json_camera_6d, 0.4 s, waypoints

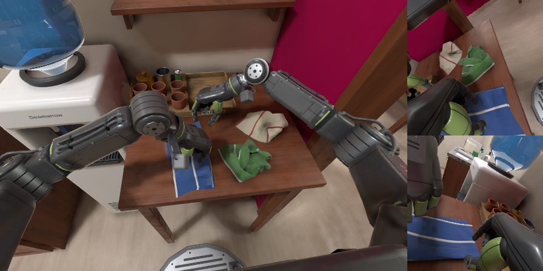R -2 -51 624, -23 71 67, -95 -30 -1, 18, tips 15 23 125, 15 70 126, 7 43 74, -10 40 66, -21 39 60. L -31 72 528, -17 65 74, -87 25 -42, 19, tips 15 -23 124, 15 -71 126, 6 -44 75, -10 -40 66, -21 -39 59. Base. Head -8 52. Camera 535, 0 -61 -79
{"right": {"position": [-0.002, -0.051, 0.624], "rotation": [-0.193, 0.639, -0.744, -0.955, -0.297, -0.007], "gripper": 0.018, "thumb": [0.015, 0.023, 0.125], "index": [0.015, 0.070, 0.126], "middle": [0.007, 0.043, 0.074], "ring": [-0.010, 0.040, 0.066], "little": [-0.021, 0.039, 0.060]}, "left": {"position": [-0.031, 0.072, 0.528], "rotation": [0.456, 0.717, -0.527, -0.873, 0.247, -0.420], "gripper": 0.019, "thumb": [0.015, -0.023, 0.124], "index": [0.015, -0.071, 0.126], "middle": [0.006, -0.044, 0.075], "ring": [-0.010, -0.040, 0.066], "little": [-0.021, -0.039, 0.059]}, "base": [0.000, 0.000, 0.000], "head": [-0.140, 0.908]}

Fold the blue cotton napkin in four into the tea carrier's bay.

{"right": {"position": [-0.008, -0.022, 0.587], "rotation": [-0.584, 0.467, -0.664, -0.800, -0.470, 0.373], "gripper": 0.021, "thumb": [0.015, 0.022, 0.125], "index": [0.015, 0.073, 0.126], "middle": [0.007, 0.043, 0.074], "ring": [-0.010, 0.040, 0.066], "little": [-0.021, 0.039, 0.060]}, "left": {"position": [-0.077, 0.041, 0.539], "rotation": [0.781, 0.424, -0.459, -0.619, 0.625, -0.475], "gripper": 0.021, "thumb": [0.015, -0.021, 0.124], "index": [0.015, -0.073, 0.126], "middle": [0.006, -0.044, 0.075], "ring": [-0.010, -0.040, 0.065], "little": [-0.021, -0.039, 0.059]}, "base": [0.000, 0.000, 0.000], "head": [-0.142, 0.907]}
